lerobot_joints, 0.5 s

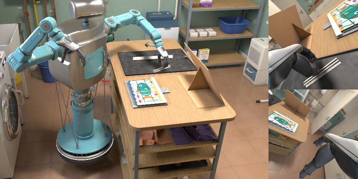R joints -2 92 65 113 110 -100 9, 360 -400 363, 0 0 -100, 92 38 0, 96, tips 15 -12 123, 21 106 124, 4 106 125. L joints 71 92 -75 116 75 -38 14, 461 408 51, 2 -1 -100, -96 28 -2, 28, tips 15 -25 124, 24 -68 125, 7 -68 125. Torso joints 240. Base. Camera 1395 -1398 1050, -47 72 -52, 83 56 2
{"right_j1.pos": -2.1, "right_j2.pos": 91.6, "right_j3.pos": 65.0, "right_j4.pos": 112.6, "right_j5.pos": 110.2, "right_j6.pos": -99.6, "right_j7.pos": 9.3, "right_grip.pos": 100, "right_thumb_x.pos": 15.1, "right_thumb_y.pos": -12.1, "right_thumb_z.pos": 123.1, "right_index_x.pos": 21.2, "right_index_y.pos": 105.7, "right_index_z.pos": 124.2, "right_middle_x.pos": 4.1, "right_middle_y.pos": 106.4, "right_middle_z.pos": 125.3, "left_j1.pos": 70.5, "left_j2.pos": 91.9, "left_j3.pos": -75.3, "left_j4.pos": 116.4, "left_j5.pos": 74.7, "left_j6.pos": -38.1, "left_j7.pos": 14.4, "left_grip.pos": 29, "left_thumb_x.pos": 15.4, "left_thumb_y.pos": -25.1, "left_thumb_z.pos": 124.5, "left_index_x.pos": 23.9, "left_index_y.pos": -68.2, "left_index_z.pos": 125.3, "left_middle_x.pos": 6.8, "left_middle_y.pos": -68.3, "left_middle_z.pos": 124.9, "t1.pos": 239.8, "forward.pos": 0.0, "left.pos": 0.0, "turn_left.pos": 0.0}

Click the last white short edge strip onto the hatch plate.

{"right_j1.pos": -2.2, "right_j2.pos": 91.6, "right_j3.pos": 65.0, "right_j4.pos": 112.6, "right_j5.pos": 110.1, "right_j6.pos": -99.6, "right_j7.pos": 9.3, "right_grip.pos": 100, "right_thumb_x.pos": 15.0, "right_thumb_y.pos": -12.0, "right_thumb_z.pos": 123.1, "right_index_x.pos": 21.2, "right_index_y.pos": 105.6, "right_index_z.pos": 124.3, "right_middle_x.pos": 4.0, "right_middle_y.pos": 106.3, "right_middle_z.pos": 125.3, "left_j1.pos": 69.2, "left_j2.pos": 94.0, "left_j3.pos": -76.4, "left_j4.pos": 114.1, "left_j5.pos": 82.7, "left_j6.pos": -34.4, "left_j7.pos": 2.8, "left_grip.pos": 29, "left_thumb_x.pos": 15.3, "left_thumb_y.pos": -25.3, "left_thumb_z.pos": 124.4, "left_index_x.pos": 23.4, "left_index_y.pos": -67.9, "left_index_z.pos": 125.2, "left_middle_x.pos": 6.8, "left_middle_y.pos": -68.2, "left_middle_z.pos": 125.0, "t1.pos": 239.7, "forward.pos": 0.0, "left.pos": 0.0, "turn_left.pos": 0.0}
